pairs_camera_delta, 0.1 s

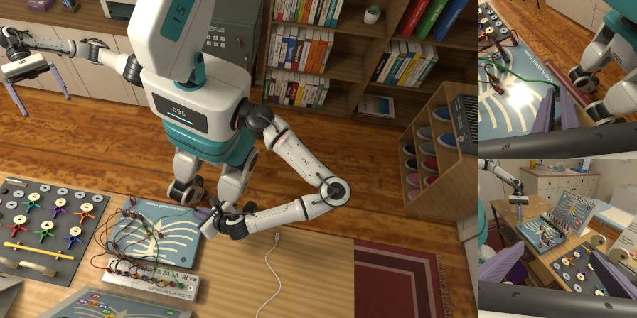R -647 -184 1038, 49 87 -2, -83 46 -31, 128. L -152 195 1130, -57 -4 82, 65 -63 42, 11. Base. Camera 1145, 2 -53 -84

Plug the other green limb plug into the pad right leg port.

R: position x=+0 y=+0 z=+0 | L: position x=-1 y=+4 z=+7 rotation rx=+0.0 ry=-0.2 rz=+0.0 grip=-11 | base forward=+0 left=+0 turn_left=+0.0
